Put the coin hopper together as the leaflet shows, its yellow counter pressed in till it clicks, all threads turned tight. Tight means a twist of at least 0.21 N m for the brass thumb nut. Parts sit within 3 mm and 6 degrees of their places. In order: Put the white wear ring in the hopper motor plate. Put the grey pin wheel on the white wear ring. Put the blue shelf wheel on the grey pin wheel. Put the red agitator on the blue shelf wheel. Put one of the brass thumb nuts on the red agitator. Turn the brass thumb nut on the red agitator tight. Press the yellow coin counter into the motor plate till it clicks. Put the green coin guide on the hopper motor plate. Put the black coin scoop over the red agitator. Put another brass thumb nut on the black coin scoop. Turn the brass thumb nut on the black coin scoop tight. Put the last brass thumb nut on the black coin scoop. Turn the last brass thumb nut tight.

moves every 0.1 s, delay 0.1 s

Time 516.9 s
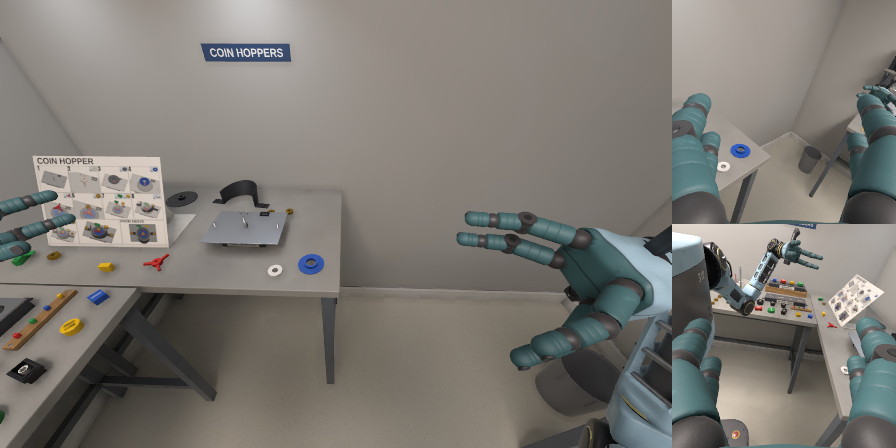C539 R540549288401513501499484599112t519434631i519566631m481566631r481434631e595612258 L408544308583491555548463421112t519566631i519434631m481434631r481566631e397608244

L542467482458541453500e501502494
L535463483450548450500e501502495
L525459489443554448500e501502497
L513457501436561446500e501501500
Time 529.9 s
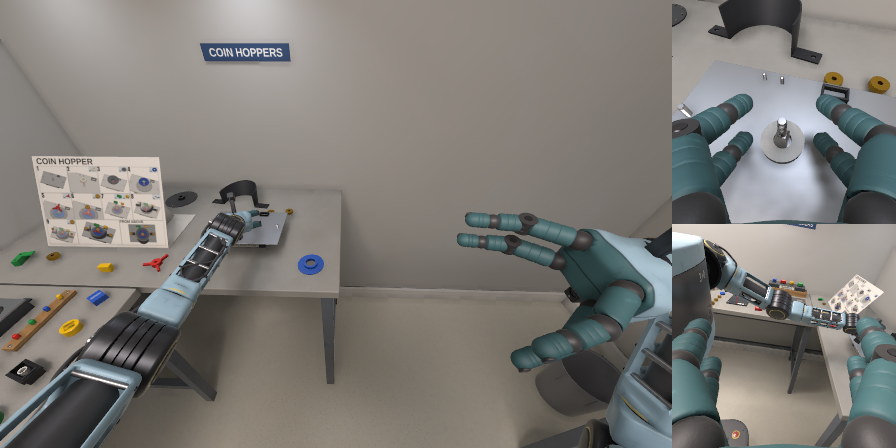C539 R540549288401512500499484599112t519434631i519566631m481566631r481434631e595612258 L421623409481551584597500523049t519533631i519468631m481464632r481535631e426590286

L532472459499508500500m500502499r500499500
L535473456498509500500e479519476
L536473455498510499500
L537474455498511499500
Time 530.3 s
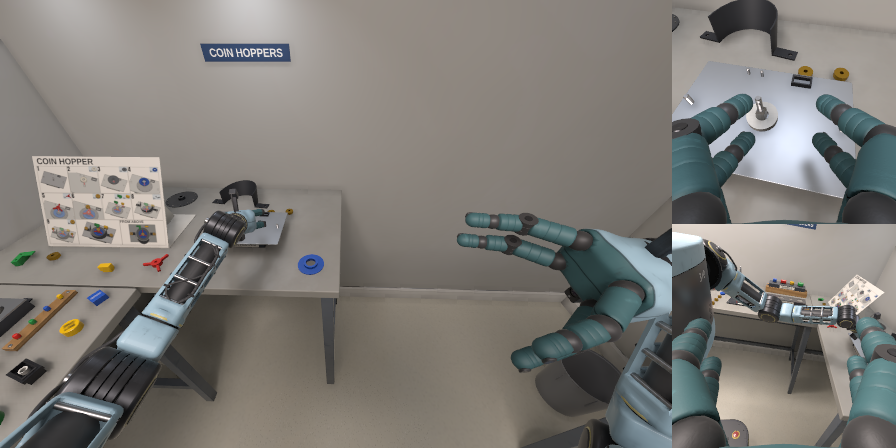C539 R540549288401512500498484599112t519434631i519566631m481566631r481434631e595612258 L431613397487551585599500515049t519533631i519468631m481466631r481534631e419600277

L537474455498512500500
L536473455498512500500
L536473455497512500500
L537473454497512500500e492501493
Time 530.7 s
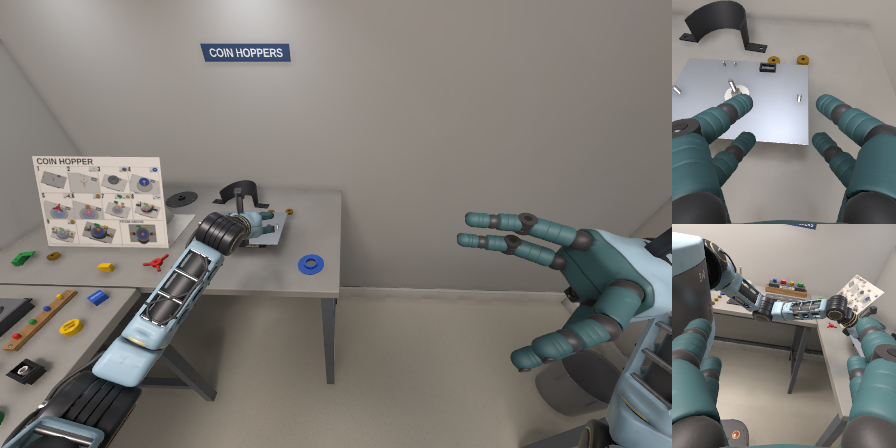C539 R540549288401512500498484599112t519434631i519566631m481566631r481434631e595612258 L444605382498553585600500502049t519533631i519468631m481467631r481534631e414604271

L537473454497512500500e493499496
L536473455498511500500
L536473456498511500500
L534475458498510500500
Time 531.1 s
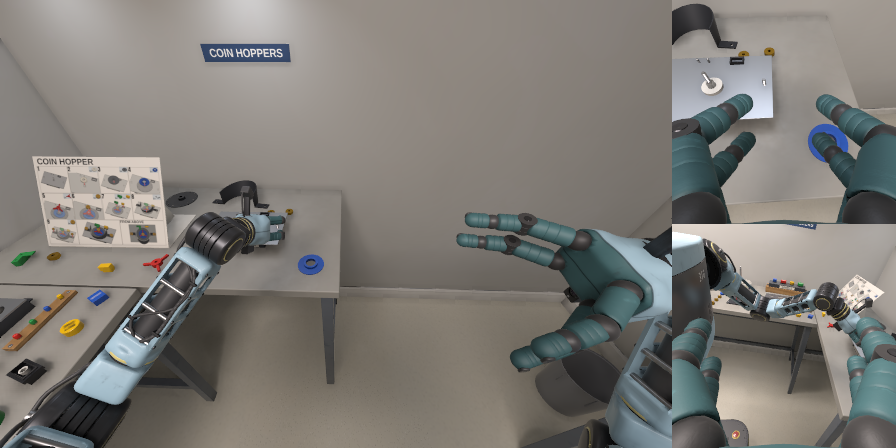C539 R540549288401512500498484599112t519434631i519566631m481566631r481434631e595612258 L457596366509555583599500489049t519533631i519468631m481467631r481534631e411604269

L531477462498508500500
L527480467498506500500
L522483472499505500500
L516488480
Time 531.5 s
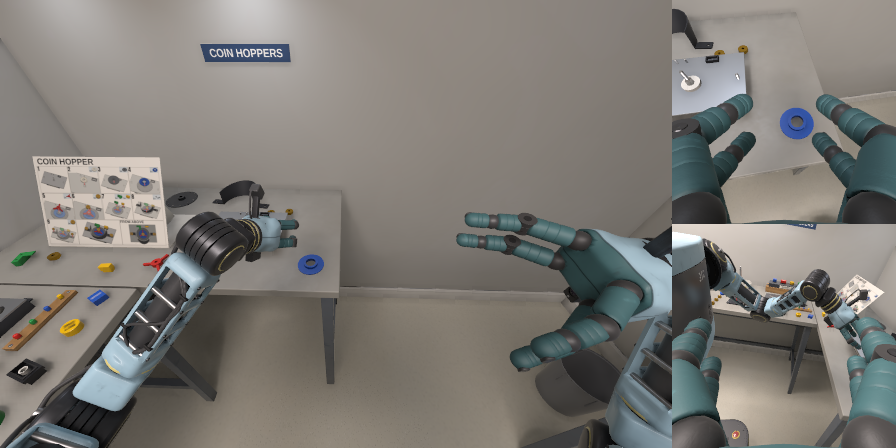C539 R540549288401512500498484599112t519434631i519566631m481566631r481434631e595612258 L468588353517557581598500479049t519533631i519468631m481467631r481534631e413604270

hold
L503497495
hold
hold
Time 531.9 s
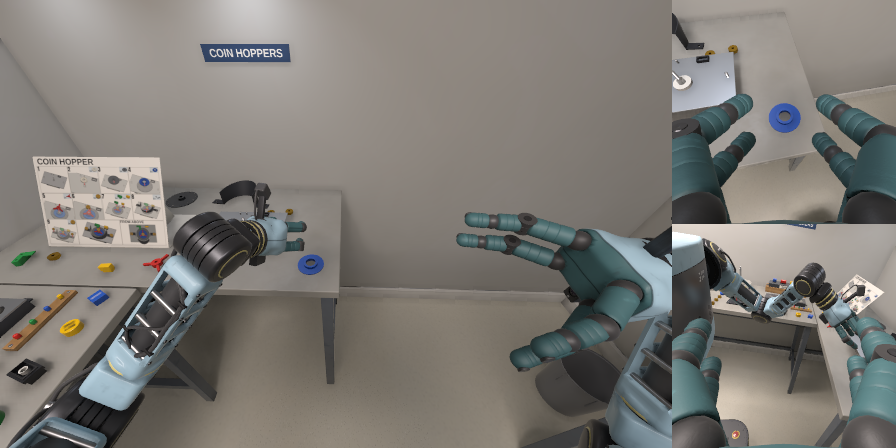C539 R540549288401512501499484599112t519434631i519566631m481566631r481434631e595612258 L472585349519557580597500477049t519533631i519468631m481467631r481534631e415604271

B501500501
B507502508
B517505521
B528508535
B537510547
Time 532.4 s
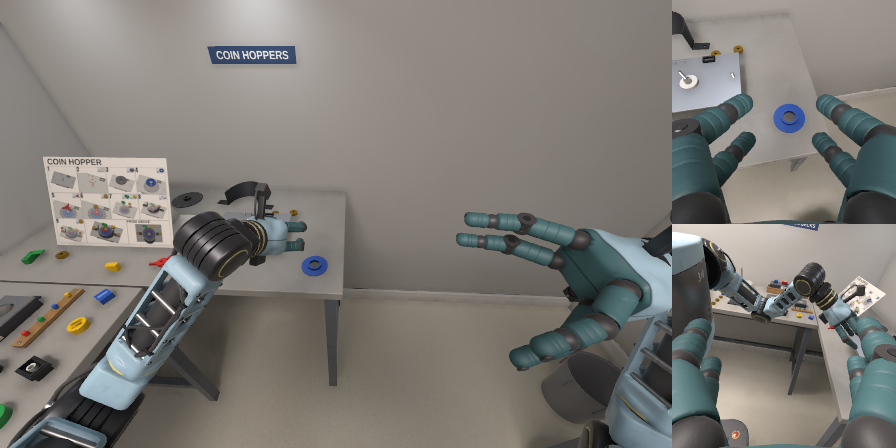C539 R540549288401512501499484599112t519434631i519566631m481566631r481434631e593613260 L472584349519557580597500477049t519533631i519468631m481467631r481534631e414604273

B545513556
B550515562
B552516565
B552516565
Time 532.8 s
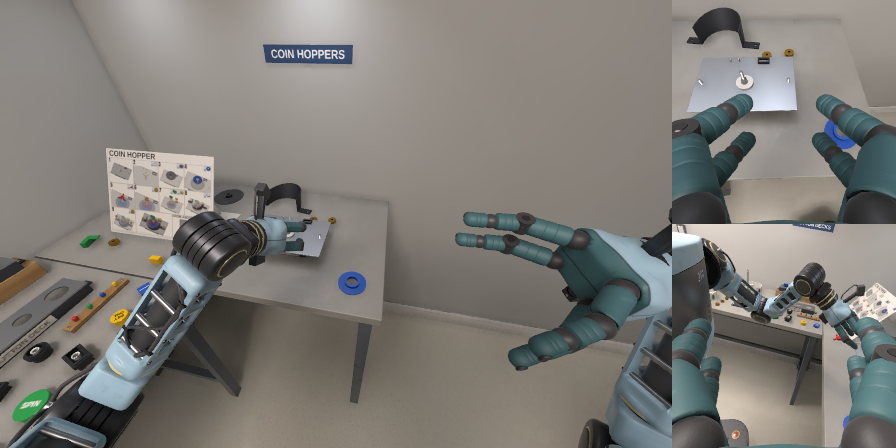C539 R540549288401512501499484599112t519434631i519566631m481566631r481434631e594612258 L472585349519557580597500477049t519533631i519468631m481467631r481534631e414604271

B549516562
B544514556
B537511547
B529508536
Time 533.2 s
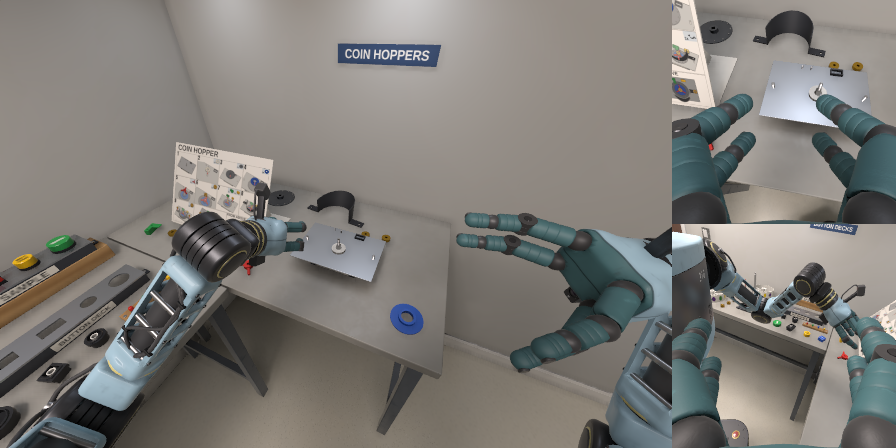C539 R540549287401513500498484599112t519434631i519566631m481566631r481434631e595612257 L472585348520557580597500476049t519533631i519468631m481467631r481534631e415604270

B518505523
B508502510
L501498496500500501500 B507499508
B515497518
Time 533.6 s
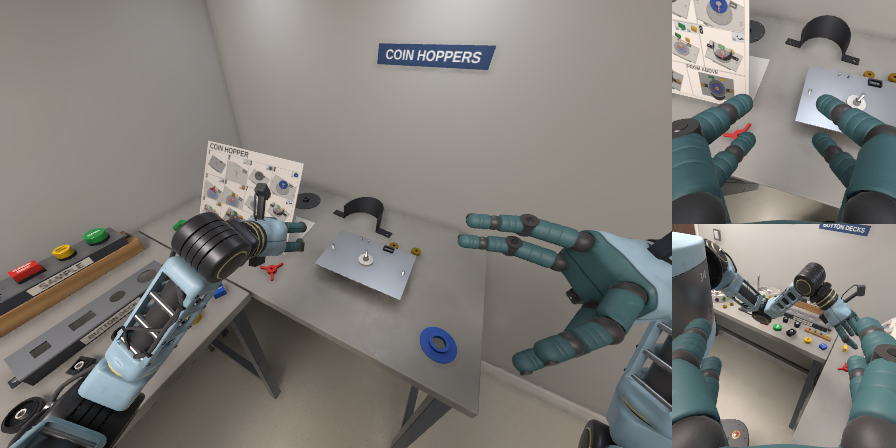C539 R541549287401513500498484599112t519434631i519566631m481566631r481434631e595612256 L472585348520557580597499476049t519533631i519468631m481467631r481534631e416604269

B526495533
B537493545
B545492554
B550492561
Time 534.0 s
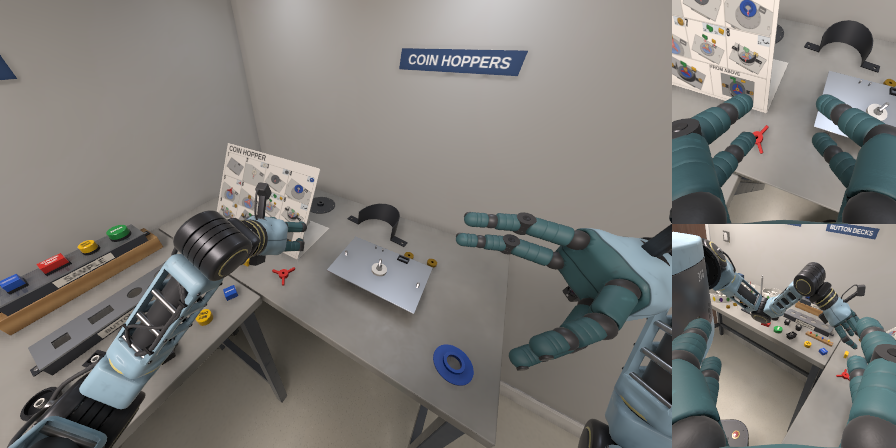C539 R540549288401512501499484599112t519434631i519566631m481566631r481434631e594613260 L472585349519557580597501476049t519533631i519468631m481467631r481534631e415604273

B553492565
B553491565
B551492562
B546493557
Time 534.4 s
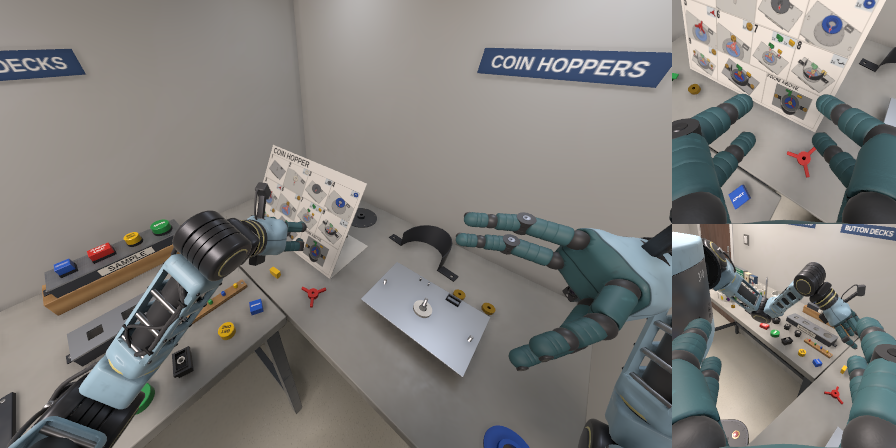C539 R540549288401512500499484599112t519434631i519566631m481566631r481434631e594612258 L472585349519557580597500476049t519533631i519468631m481467631r481534631e415604271

B539494549
B530494538
B520496525
B509498511
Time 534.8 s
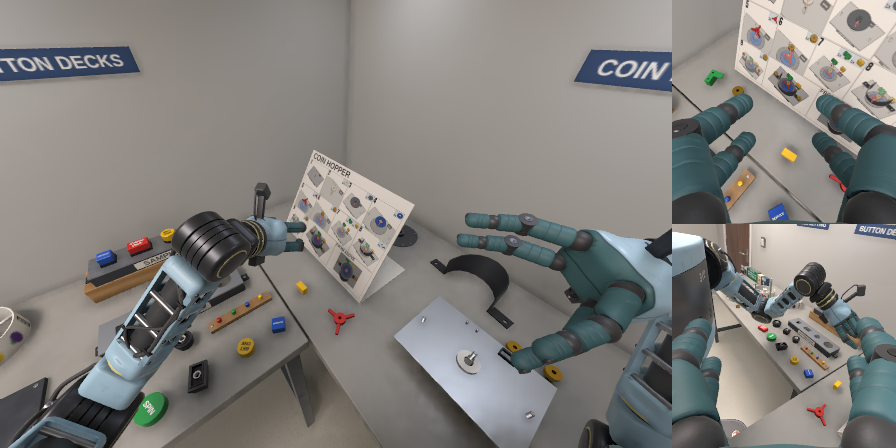C539 R540549287401513500498485599112t519434631i519566631m481566631r481434631e595612256 L472585348519558579597500476049t519533631i519468631m481467631r481534631e415604270

hold
hold
hold
hold
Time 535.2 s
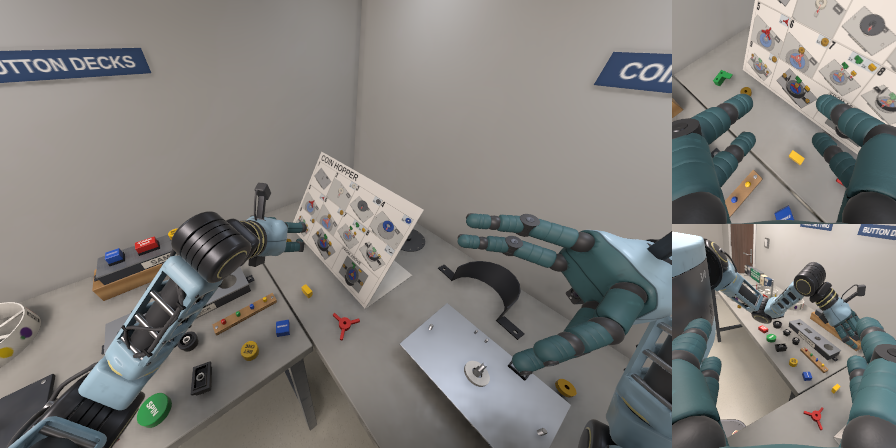C539 R540549287401512500498484599112t519434631i519566631m481566631r481434631e594613258 L472585348519557580597500476049t519533631i519468631m481467631r481534631e415604271

hold
hold
hold
R505505506500502499500t500503500i500497500m500497500r500503500
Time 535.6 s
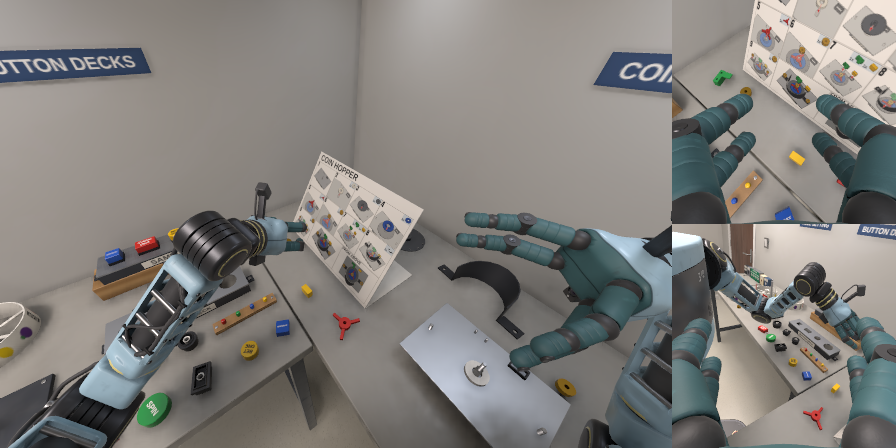C539 R540549288401512500499484599112t519434631i519566631m481566631r481434631e595612258 L472585348519558580597500476049t519533631i519468631m481467631r481534631e415604271

R512512517500505499500t500512500i500488500m500488500r500512500
R520520529499509498500
R525525536499512497500t500511500i500489500m500489500r500511500
R529529541498515496500t500511499i500490499m500490499r500510499
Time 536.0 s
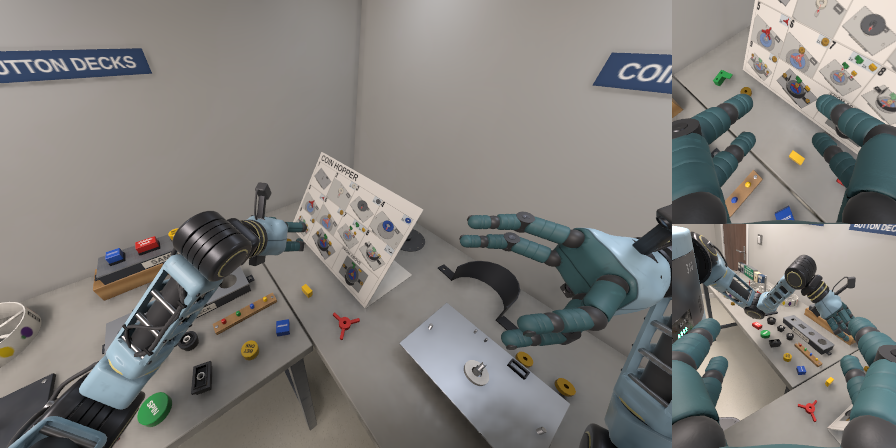C539 R544552293401513505503485599097t519444631i519557632m481557632r481443632e594613256 L472585349519557580597500476049t519533631i519468631m481467631r481534631e415604271

R532531543498517496500t500511500i500489500m500489500r500511500
R533532545497520495500t500511500i500489500m500489500r500511500
R533532546497521495500t500512500i500488500m500488500r500512500
R532532546497522495500t500512500i500489500m500489500r500511500
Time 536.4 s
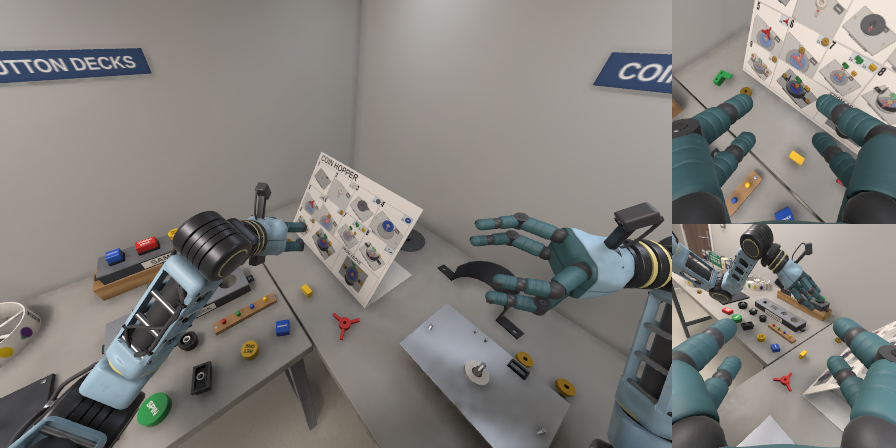C539 R554563308404517523521487597073t519456631i519545631m481545631r481454631e594615252 L472585348519557580597500476049t519533631i519468631m481467631r481534631e415604271

R532532546496523495500t500511500i500489500m500489500r500511500
R532533546496524495500t500505500i500490500m500490500r500510500
R532532547496525495500t500504500i500495500m500495500r500505500
R532532547495526495500t500501500i500499500m500499500r500501500
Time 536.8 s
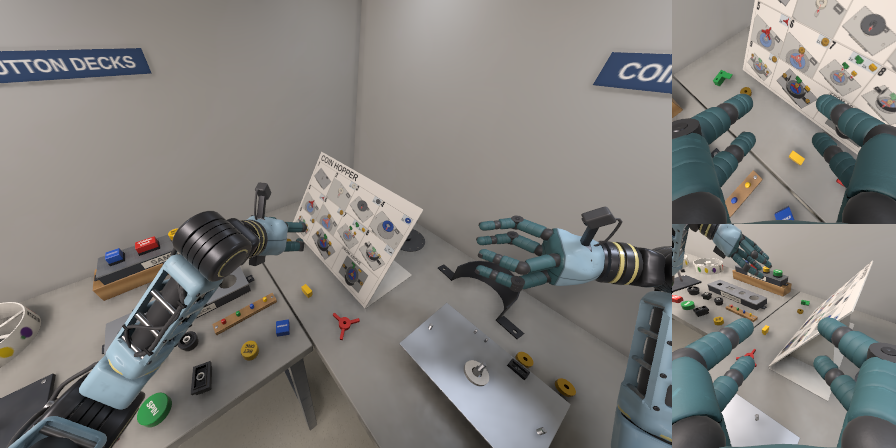C539 R566574325414523545544489589048t519469631i519533631m481533631r481467631e594615250 L472585348519557580597500476049t519533631i519468631m481467631r481534631e415604271

R531532547495526496500t500509498i500489497m500489497r500511497
R528533548495526496500t500501500i500498500m500498500r500502500
R523534550494526497500t500508498i500487497m500487497r500513497
R517534552494526497500t500497501i500503501m500503501r500497501
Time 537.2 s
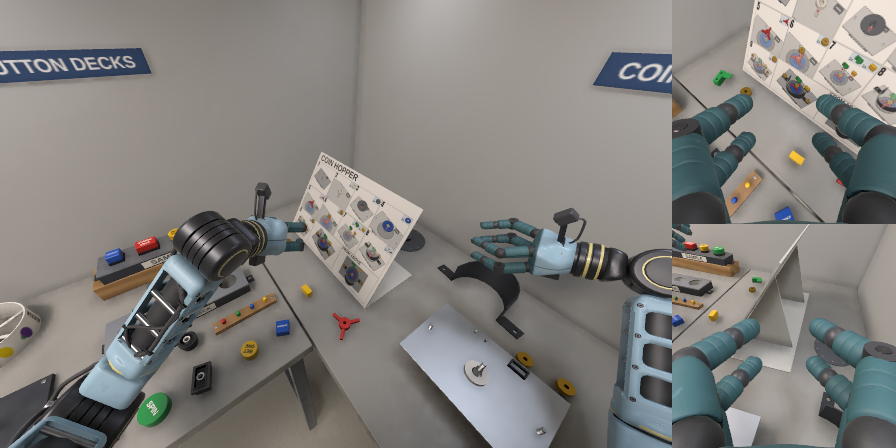C539 R577586342431530566567492574036t519474630i519526630m481526630r481474630e593615249 L472585348519557580597500476049t519533631i519468631m481467631r481534631e415604271

R511534553494526497500e487505514
R502534554495526498500t500495501e483506518
R495534555495526498500e478506522
R487533554495525499500
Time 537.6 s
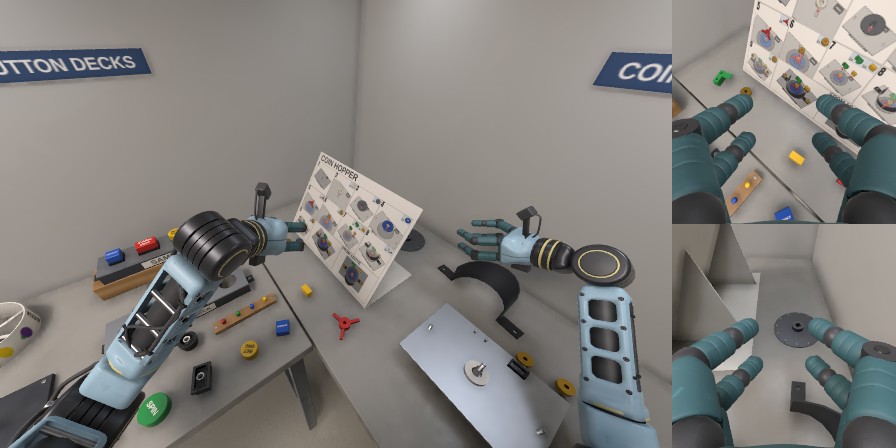C539 R582598361453537580585495552040t519472631i519528631m481528631r481472631e590617253 L472585348519557580597500476049t519533631i519468631m481467631r481534631e415604271

R481533554495524499500
R475531553495523500500
R472530552495522500500
R470529552496521500500
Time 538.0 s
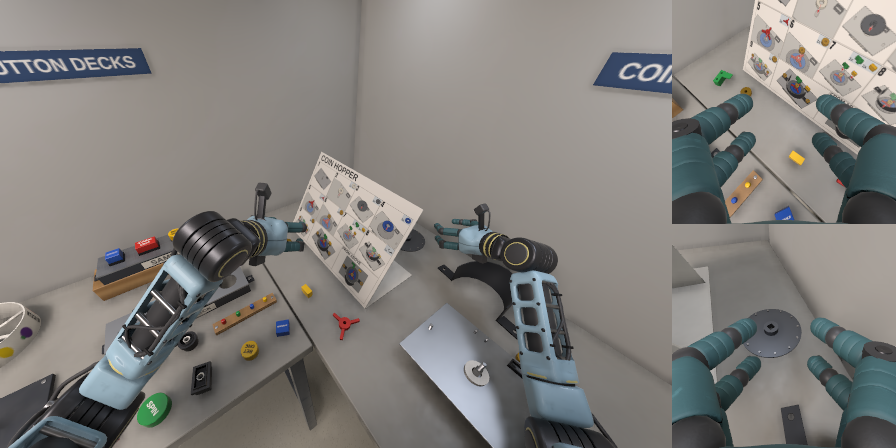C539 R578611380477544587596498527042t519471631i519529631m481529631r481471631e580618263 L472585348519557580597500477049t519533631i519468631m481467631r481534631e415604271

R470529552497519500500
R471528549497517501500
R501500501500501499500 B500500500
R500500502
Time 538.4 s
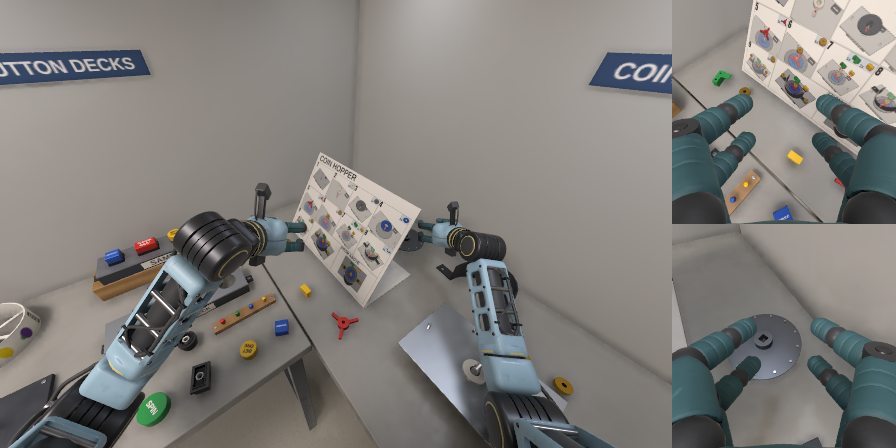C539 R573617391490547588599499512042t519471631i519529631m481529631r481471631e570618271 L472585349519557580597501476049t519533631i519468631m481467631r481534631e414604272

hold
R499499501500500500500
hold
Re505498500
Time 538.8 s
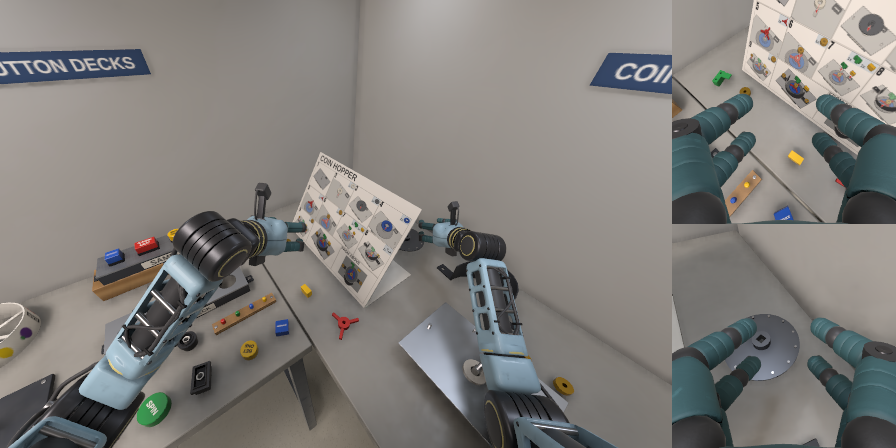C539 R574618391490547588599498512042t519471631i519529631m481529631r481471631e571617271 L472585349519557580597500476049t519533631i519468631m481467631r481534631e415604272

Re521495498
Re539490496
Re550483496
Re553477497
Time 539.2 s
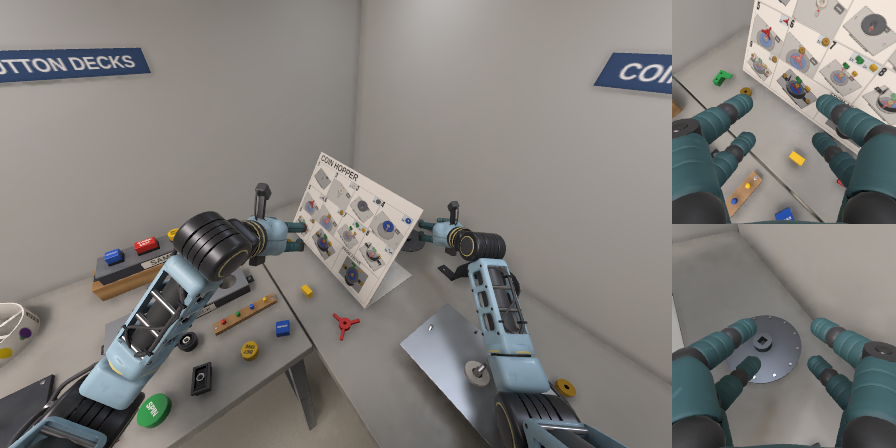C539 R574617391491547588599498512042t519471631i519529631m481529631r481471631e577616270 L472585348519557580597500476049t519533631i519468631m481467631r481534631e415604271

Re551471499
Re547467502
Re543464504
Re532470504
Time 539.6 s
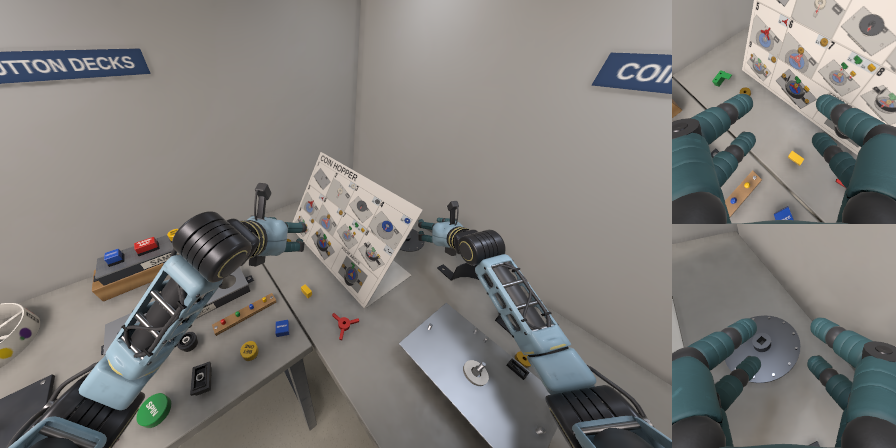C539 R573617391491547588599498511042t519471631i519529631m481529631r481471631e594608269 L472585348519557580597500476049t519533631i519468631m481467631r481534631e415604271

hold
R500499498
hold
hold
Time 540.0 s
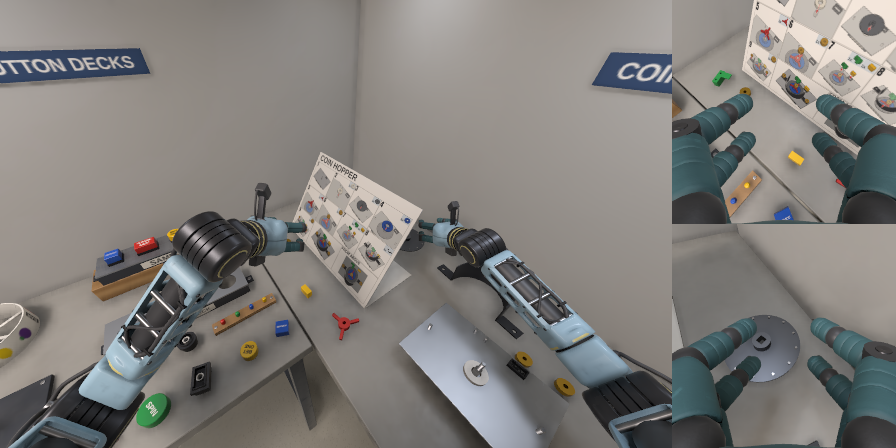C539 R574618391490547588599498512042t519471631i519529631m481529631r481471631e602600270 L472585348519557580597500476049t519533631i519468631m481467631r481534631e415604271

R495503506498499500500
R490508515496498500500
R483513525492496499500
R479516531489495499500
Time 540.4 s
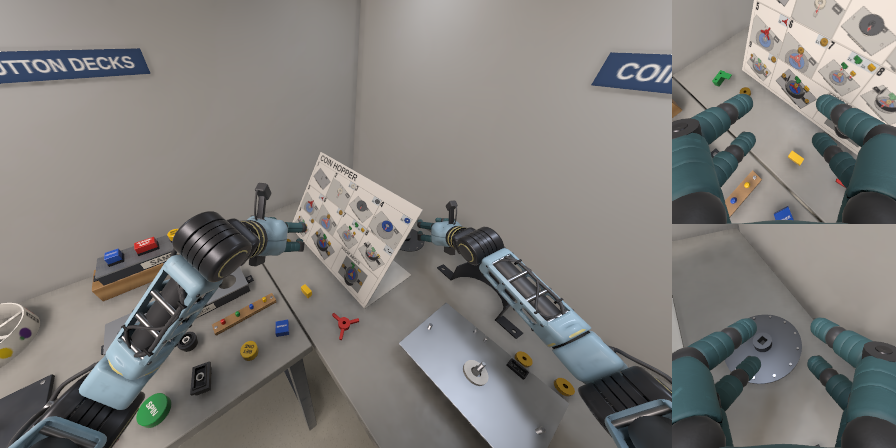C539 R573619393489549587599499513042t519471631i519529631m481529631r481471631e601600273 L472585348519557580597500476049t519533631i519468631m481467631r481534631e415604271

R478518533488494499500
R478518531488494499500
R481518524491495499500
R486518517494497499500
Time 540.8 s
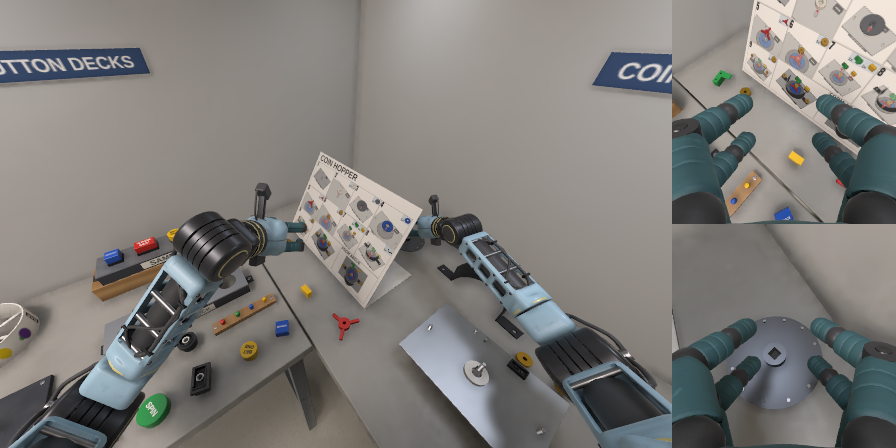C539 R566626404485560579598500519042t519471631i519529631m481529631r481471631e591597285 L472585348519557580597500477049t519533631i519468631m481467631r481534631e415604271

R492513509497498499500
R496506503
hold
hold
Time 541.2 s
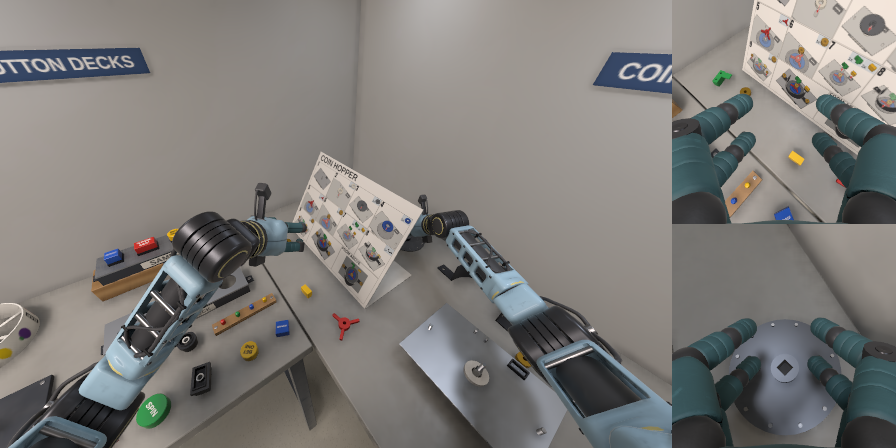C539 R563631409483564575597500522042t519471631i519529631m481529631r481471631e584594291 L472585348519557580597500476049t519533631i519468631m481467631r481534631e415604271

hold
hold
hold
R499498498
hold
hold
R499499498
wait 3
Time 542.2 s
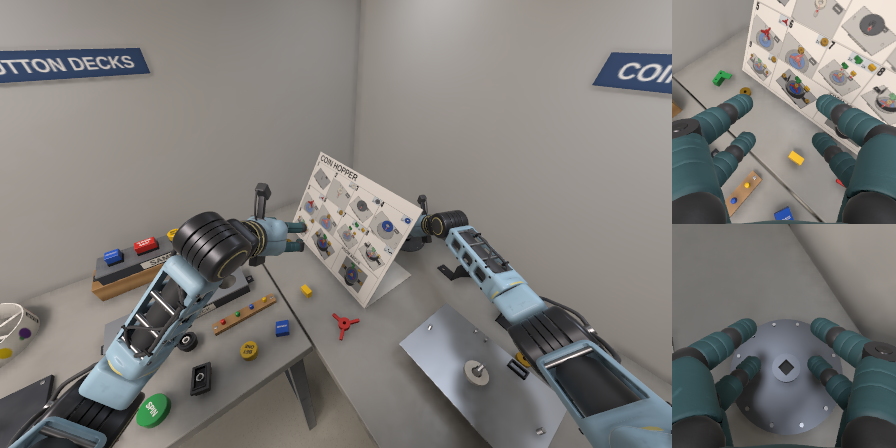C539 R562631409483564575597500522042t519471631i519529631m481529631r481471631e584595291 L472585348519557580597500476049t519533631i519468631m481467631r481534631e415604271

R500506499500501500500
R501512500
R501515500
R500513499
R500509498
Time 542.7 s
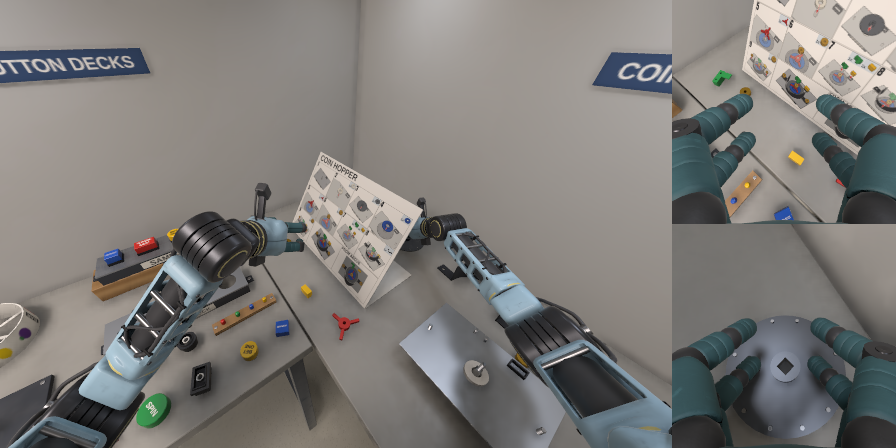C539 R562634409483564575598500522042t519471631i519529631m481529631r481471631e583595292 L472585348519557580597500476049t519533631i519468631m481467631r481534631e415604271

R500506498t500506500i500494500m500494500r500506500
Rt500512500i500488500m500488500r500512500
R499501499t500512500i500488500m500488500r500512500
R499500499t500502499i500496499m500496499r500504499
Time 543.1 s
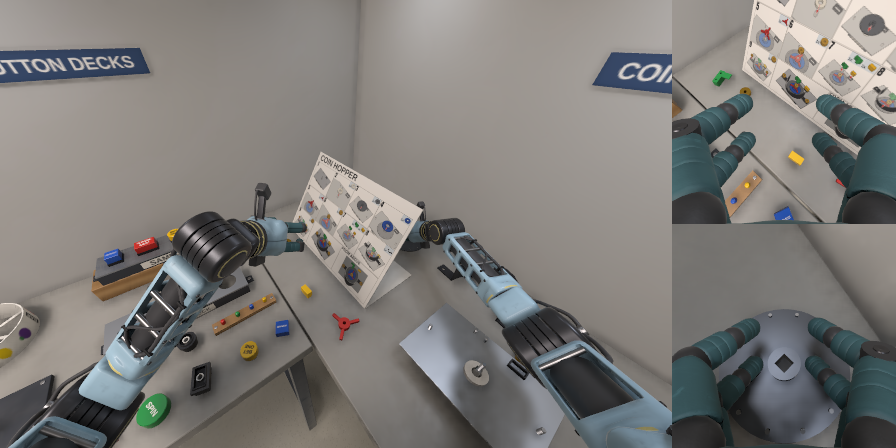C539 R563637409484564575598500521033t519476631i519525631m481525631r481475631e582596291 L472585348519557580597500476049t519533631i519468631m481467631r481534631e415604271

Rt500503498i500493497m500492497r500508497
Rt500505497i500490495m500487495r500513495
Rt500508498i500488496m500485495r500515495
hold
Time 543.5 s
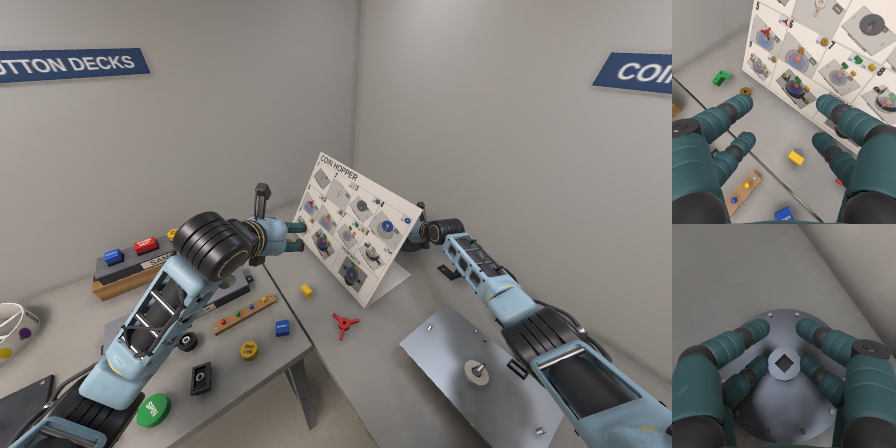C539 R563637409484564575598500521016t519483629i519515629m481521631r481480631e582596292 L472585348519557580597500476049t519533631i519468631m481467631r481534631e415604271

Ri500496499
hold
hold
Rt500499500
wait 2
R500488496
R500476492500499500500e513496496
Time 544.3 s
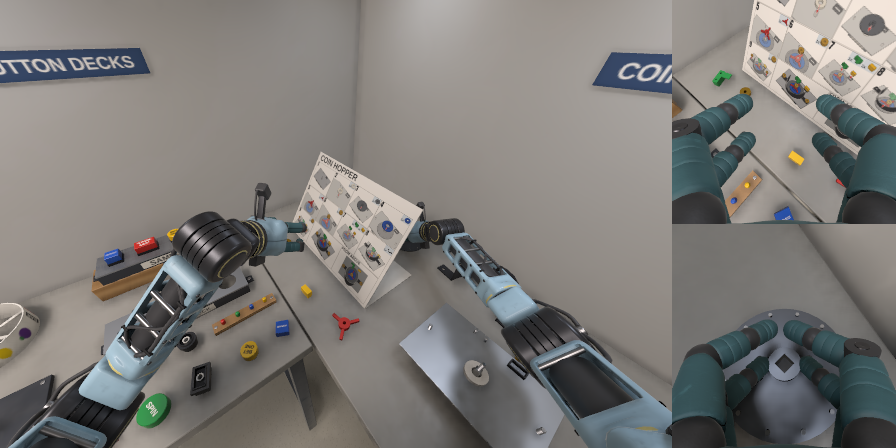C539 R563637409484564575598500521004t519488628i519507627m481520631r481480631e582596292 L472585348519557580597500476049t519533631i519468631m481467631r481534631e415604271

R501467479500496500500e527497487
R502467464500491500500
R503473448500487500500
R503478439500484500500 L499499498
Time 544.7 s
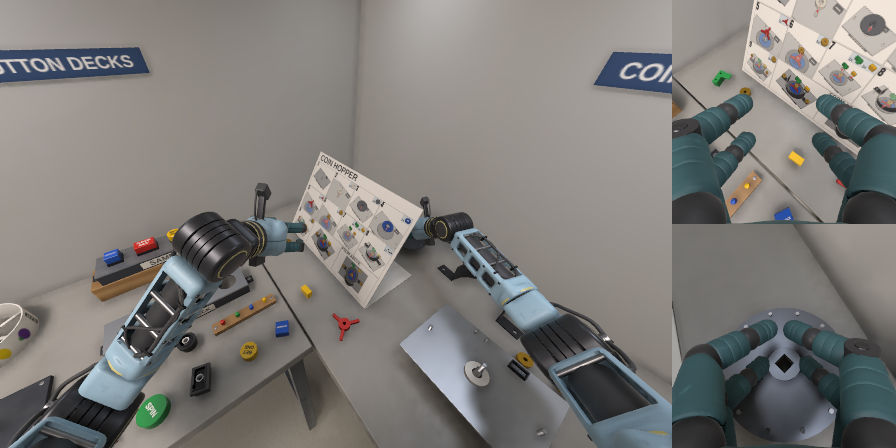C539 R563629403481564574597500525004t519487628i519507627m481520631r481480631e590595287 L472585348519557580597500476049t519533631i519468631m481467631r481534631e415604270

R503484434500481500500
R502486433499479500500
R502487432499478500500
R502487432499477500500
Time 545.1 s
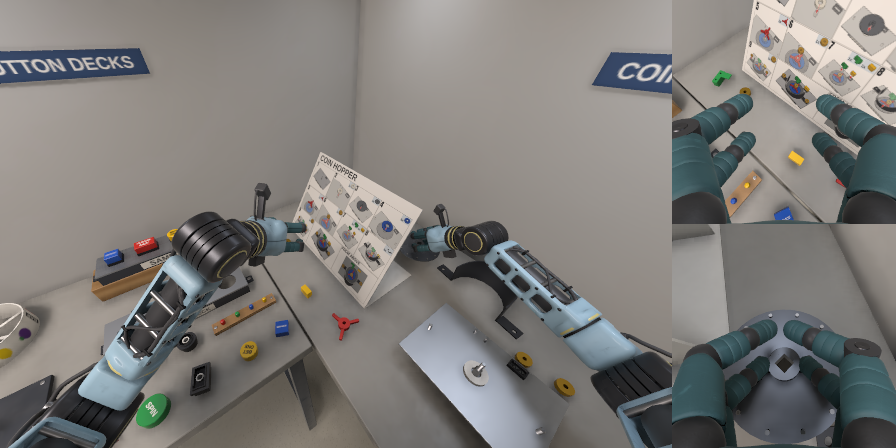C539 R564623382467564569590500544004t519487628i519507627m481520631r481480631e606594272 L472585348519557580597500476049t519533631i519468631m481467631r481534631e415604271

R503487432499476501500e539455458
R503487435500476501500e534444463
R502489445500480501500e526439473
R499490457500484500500e516451481
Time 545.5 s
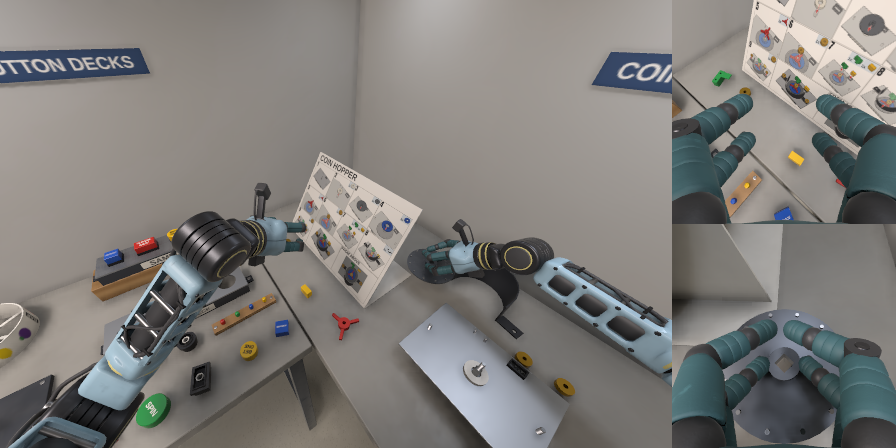C539 R565620360450564558575500566004t519487628i519507627m481520631r481480631e620579256 L472585348519557580597500476049t519533631i519468631m481467631r481534631e415604271

R497492465499486500500e507481483
R498493468499487500500e501510479
R501492461500486500500e497530468
R504489449500483500500e493537460
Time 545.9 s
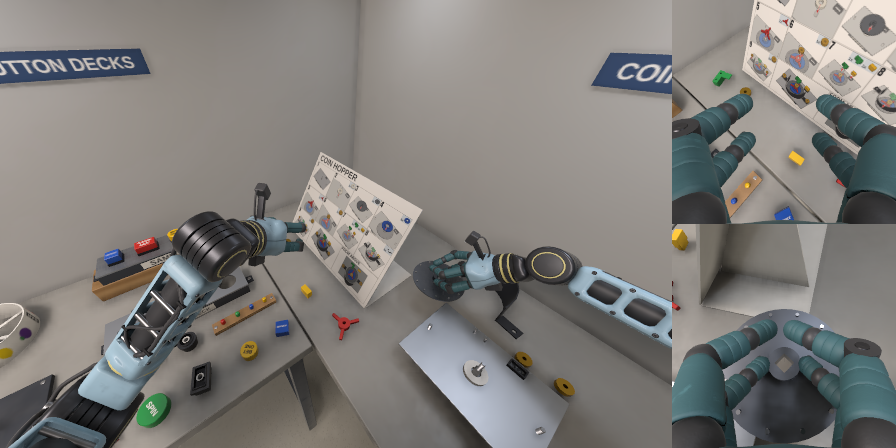C539 R564617347440565548563500578004t519487628i519507627m481520631r481480631e624570249 L472585348519557580597500476049t519533631i519468631m481467631r481534631e415604271

R505488439500480500500e489536456
R505487434500478500500e487530457
R504488433500479500500e486522459
R503488434500480500500e486517460
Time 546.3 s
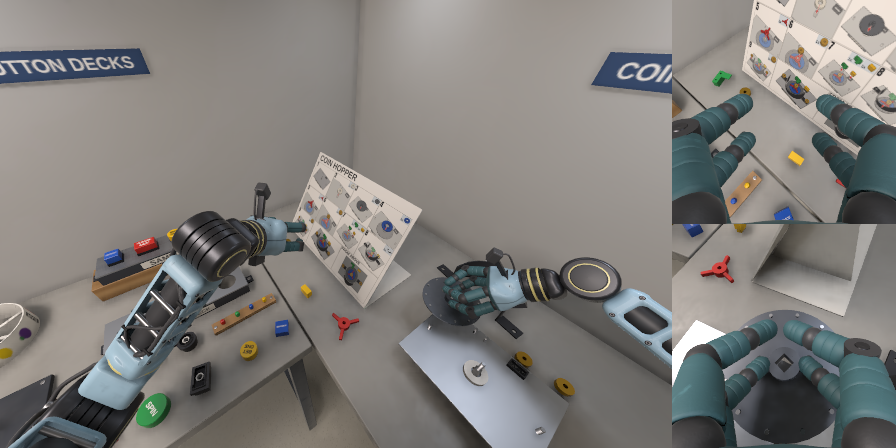C539 R565614328432564534545500589004t519487628i519507627m481520631r481480631e621582235 L472585348519557580597500476049t519533631i519468631m481467631r481534631e414604271

R502489436500482500500e485512462
R502490440499483500500
R502496449499487500500
R501504460499491500500e481515477
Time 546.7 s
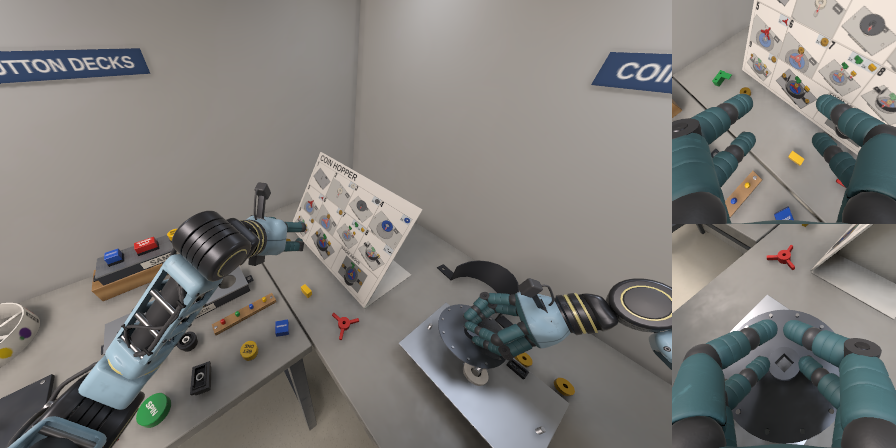C539 R566610306426564520525499597004t519487628i519507627m481520631r481480631e616588221 L472585349519557580597500476049t519533631i519468631m481467631r481534631e415604271

R500507474499494500500e484516485
hold
hold
hold
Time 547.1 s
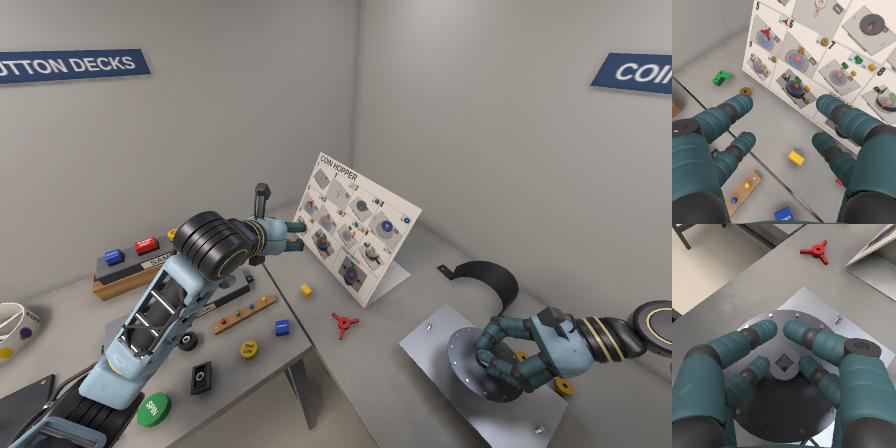C539 R567612296425565513517500599004t519487628i519507627m481520631r481480631e610592214 L472585349519557580597500476049t519533631i519468631m481467631r481534631e415604271

R500499498
hold
hold
R500499499500500501500
R501501499501500502500
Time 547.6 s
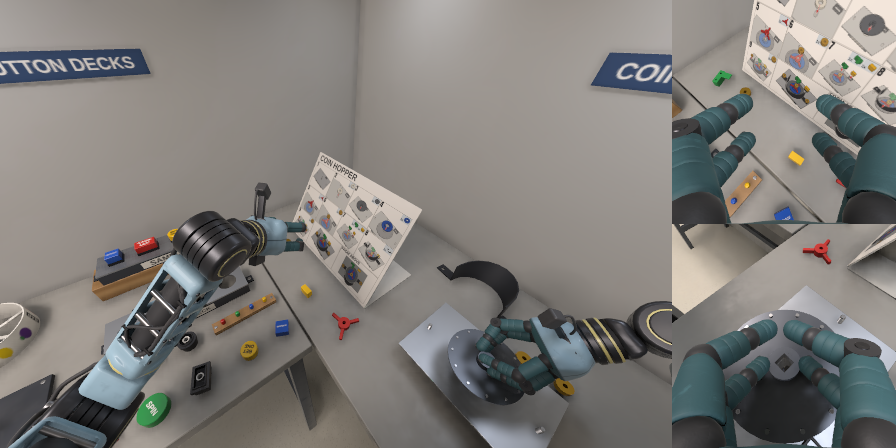C539 R567612296425565512516501599004t519487628i519507627m481520631r481480631e610592214 L472585349519557580597500476049t519533631i519468631m481467631r481534631e415604271

R502503500501499503500
R502505499
R502506499
R500506499
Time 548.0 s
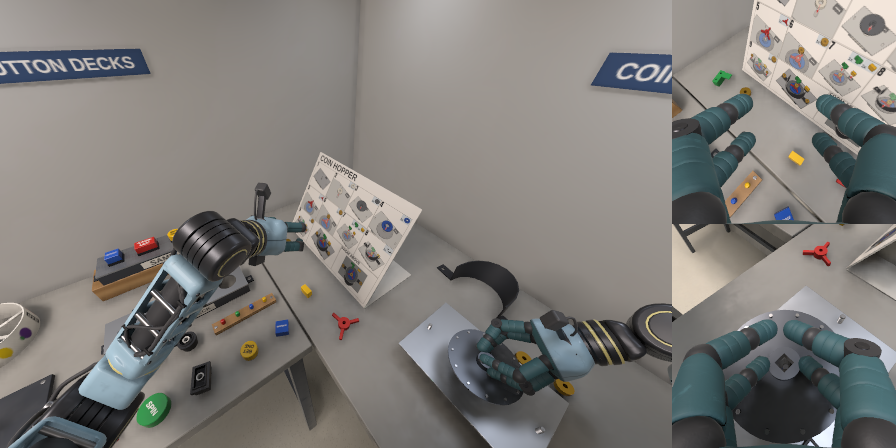C539 R568614296423562512516500599004t519487628i519507627m481520631r481480631e610593214 L472585349519557580597500476049t519533631i519468631m481467631r481534631e415604271

R500506499
R499506499
R499506499
R499505499
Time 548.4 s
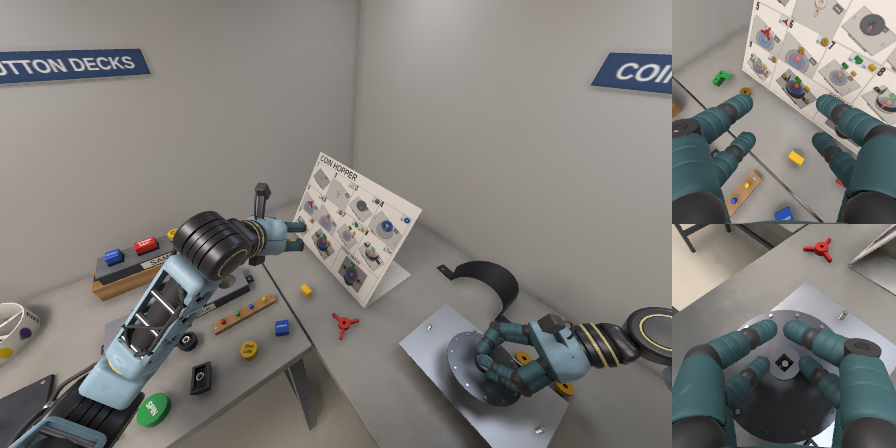C539 R568616296422562512515500599004t519487628i519507627m481520631r481480631e609593214 L472585349519557580597500476049t519533631i519468631m481467631r481534631e415604271

R499505498
R500506498
R500506499
R499506499
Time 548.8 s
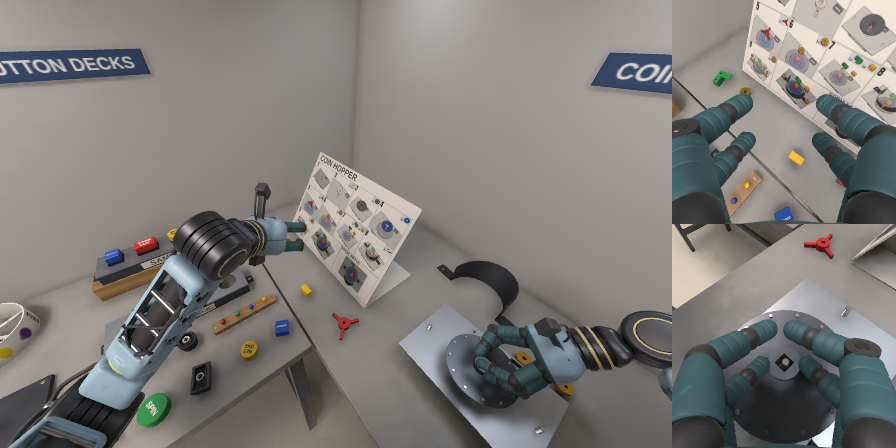C539 R568619296423562512515500599004t519487628i519507627m481520631r481480631e609594213 L472585349519557580597500476049t519533631i519468631m481467631r481534631e415604271

R499506499
R499506499
R500506499
R500505499
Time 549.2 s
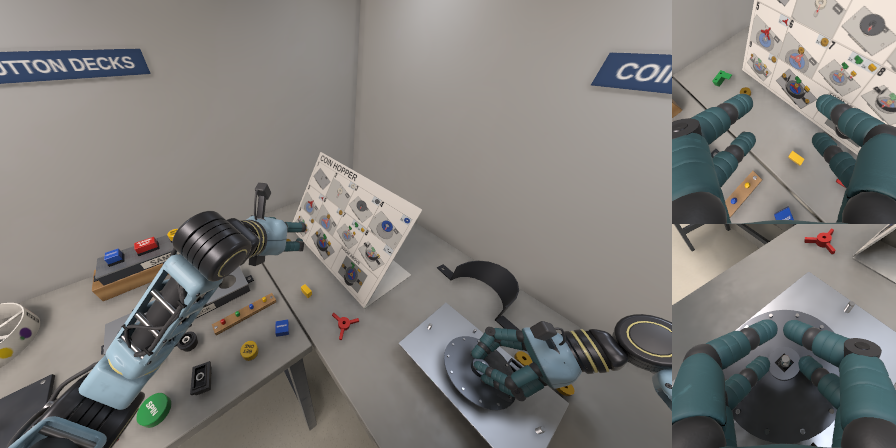C539 R568621296422562512515500599004t519487628i519507627m481520631r481480631e608594213 L472585349519557580597500476049t519533631i519468631m481467631r481534631e415604271

R499506498
R499506498
R499506498
R500504499
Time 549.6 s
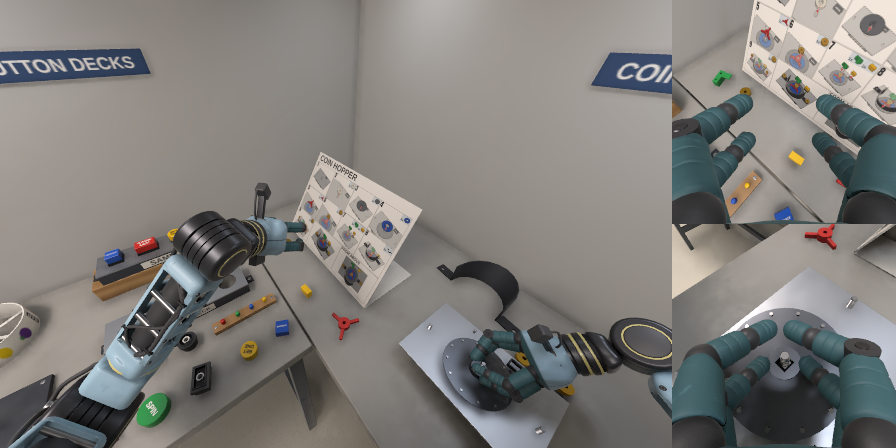C539 R568624296423562512515500599004t519487628i519507627m481520631r481480631e608595213 L472585349519557580597500476049t519533631i519468631m481467631r481534631e415604271

hold
R500502499
R500499499500500500500
hold
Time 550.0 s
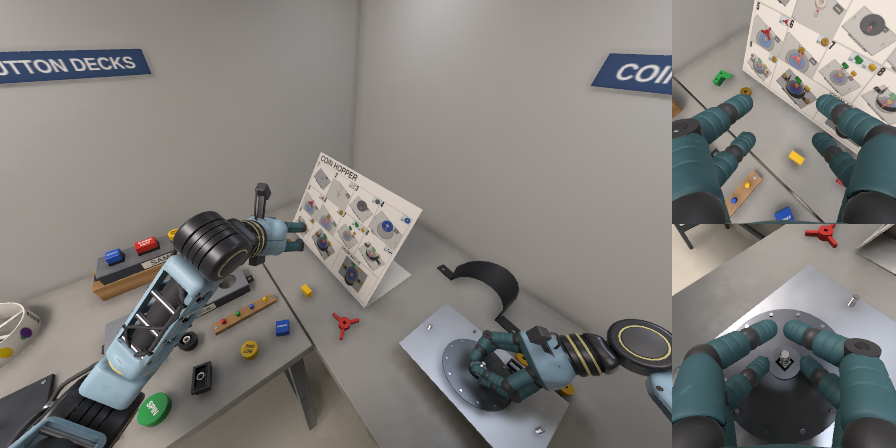C539 R568624296423562512515500599004t519487628i519507627m481520631r481480631e608595213 L472585349519557580597500476049t519533631i519468631m481467631r481534631e415604271

hold
R499500499
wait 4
Rt500498500i500503501m500489496r500510496
Rt500492502i500511503m500498499r500501499
Rt500487503i500518504m500505500r500494500
